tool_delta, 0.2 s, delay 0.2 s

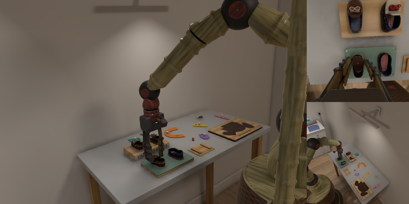R -27 503 895, 1 100 0, 81 -1 58, 49. Base. Camera 559, -2 29 96, 100 7 0

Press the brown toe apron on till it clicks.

R510500493500501499500 B500500500
